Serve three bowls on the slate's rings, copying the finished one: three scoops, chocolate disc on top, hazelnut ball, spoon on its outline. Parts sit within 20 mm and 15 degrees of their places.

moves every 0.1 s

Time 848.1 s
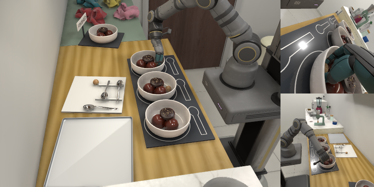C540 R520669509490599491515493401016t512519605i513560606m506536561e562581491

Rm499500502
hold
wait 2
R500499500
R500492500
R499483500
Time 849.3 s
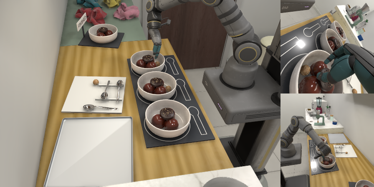C540 R515654507489599493508494401016t513519605i513560606m505536562e566577488

R451486473501522502500
R448497472501523502500
R447503471502523503500
R446507471502523503500
R446509471502523503500
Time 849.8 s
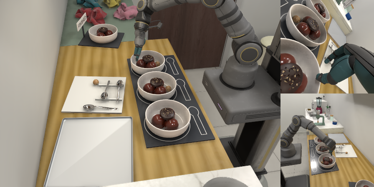C540 R494652496485599500477496403020t512517605i513562606m505536562e564577483

R446510471502523502500
R446510471502523502500
R446510471503523502500
R446511471503523502500e482517478
R447512472503523502500e480521477
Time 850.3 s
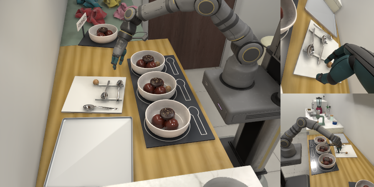C540 R474655486484599507450498413020t512517605i513562606m505536562e558583477

R450514474503522502500
R460516479502517502500
R471516485502512502500
R483513492
R492507496501503501500
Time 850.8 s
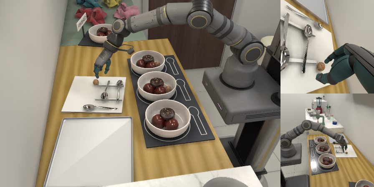C540 R456662477485598514429500429020t512517605i513562606m505536562e551591470

hold
hold
hold
R494503500
R488507499
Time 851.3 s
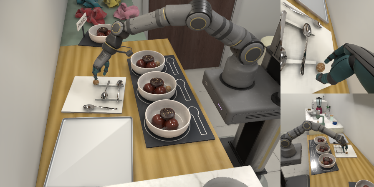C540 R455662476485598515429500430020t512517605i513562606m505536562e550592470

R484513499500501500500
R484516498
R489516499
R494513500500500500500
R497508501
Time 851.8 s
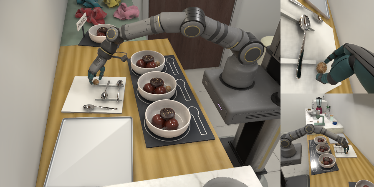C540 R450669476486598515428500430020t512517605i513562606m505536562e546599471

hold
hold
R500500500t500504500i500496500
Rt500506500i500494500
Ri500494500
R500500500t500505500i500493500
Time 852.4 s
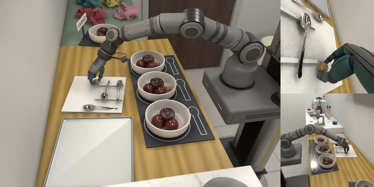C540 R449669476485598515428500430013t513521605i513557606m505536562e545600471

Rt500505500i500493500
Rt500502499i500496499
Rt501505499i501494498m500500498
Rm500500497
Rt501509498i501492498
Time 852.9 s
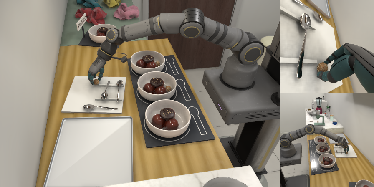C540 R449669476485598515428500430011t513522605i513555606m505536561e545600471

Rm500500497
hold
hold
Rt500507499m500500498
hold
hold
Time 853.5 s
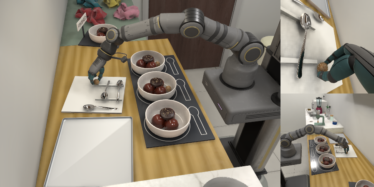C540 R449669476485598515428500430011t512522605i513554606m505537557e545600471

R501492500
R503484498
R513477492499496500500
R524474484499492499500
R537476475499488499500
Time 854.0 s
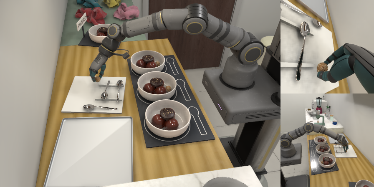C540 R453664473485598514431500428011t512522605i513554606m505537556e548595470

R547479468499485498500
R553484464499483498500e534462489
R556487462499482497500
R557489462498482497500
R557489462498482497500
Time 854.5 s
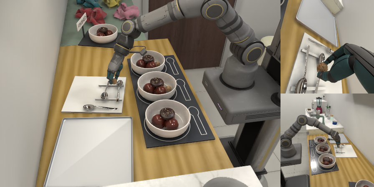C540 R473657459484598509449500414011t512522605i513554606m505537556e562579466

R557490462499482497500
R556490461499482497500
R556490461499482497500
R556490461499482497500
R556490462499482497500
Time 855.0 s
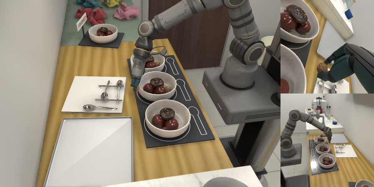C540 R496653442486599504472500404011t512522605i513554606m505537556e576570466

R556490462500482497500
R556491462500482497500
R556493462500482497500
R556498462500482497500
R554506462500482497500
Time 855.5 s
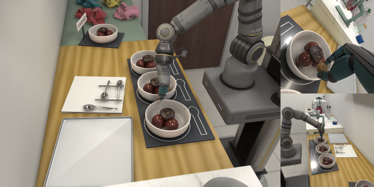C540 R519649426489599500497500400011t512522605i513554606m505537556e589565468

R547520468500484497500
R537532474500487498500
R524540484
R513540492500496499500
R505533498
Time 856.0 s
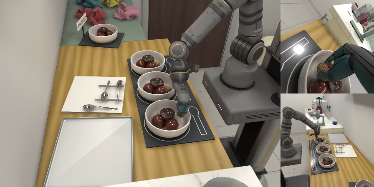C540 R534662416491600499514500401011t512522605i513554606m505537556e588566465

R501525500
R499515500
R499508501t501506499i501495499
Rt500502500i500498500
R500501501t500499500i500501500
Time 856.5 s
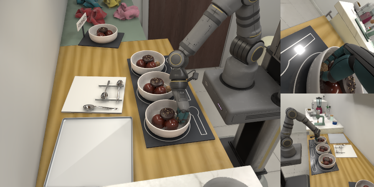C540 R534668415491600499514500401011t512522605i513555606m505537556e584567463

Rt500498500i500501500
Rt500498500i500502500
Rt500498500i500502500
Rt500496500i500504500
Rt500497500m500500501
Rt501499499i500502499m500500502
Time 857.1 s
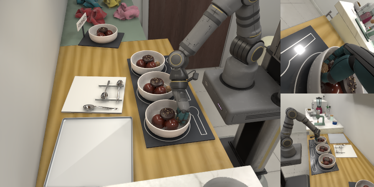C540 R534669415491600499514500401018t512518605i513559606m505537556e584567463

Rt501501499
Rm500500502
Rt500501500m500500504
Rm500500502
Rm500500502
Rm500500502
hold
Ri500499500
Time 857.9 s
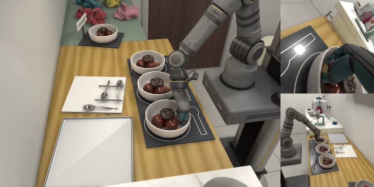C540 R534668415491600499514500401017t513519604i513560605m505536562e584567463

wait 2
R499491501
R499481501
R495467502
R489458503499501500500
R472459508498503501500
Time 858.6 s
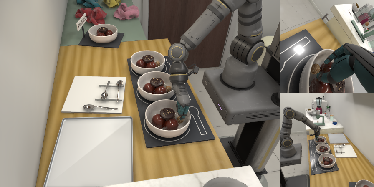C540 R533660416491600499514500401016t513519604i513559605m505536562e588566465

R456467513497506502500t500503500i500498500
R441482517497508502500t500505500i500496500
R434495519497509503500e466513488
R431506520497509503500t500504500i500496500e459518486
R431511520497509504500
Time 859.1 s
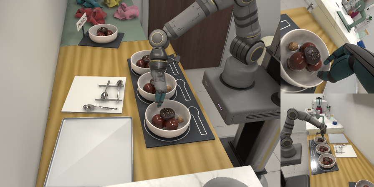C540 R511652422488599496504496400010t513524604i513556605m505536562e579569463

R431514520496509504500t500505499i500495499m500500498
R431515520496509504500t499500500i500499500m500501500
R432515520496509504500t500504499i500496499m500500499
R432515520497509504500t500499501i500501501m500500501
R433515519497509504500t500502500i500498500
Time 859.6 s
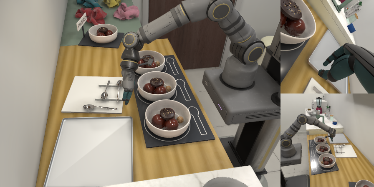C540 R482658430483598493492492401005t513527604i513552605m505536561e561581462

R435514518497509504500t500498501i500502501
R444512516498507504500
R456510512498506504500t500498500
R473506508
R486503504
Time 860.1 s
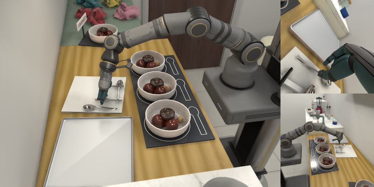C540 R462663436479597492483489402007t513525605i513554606m505536562e548597465

hold
hold
hold
hold
R494502499
R488505498
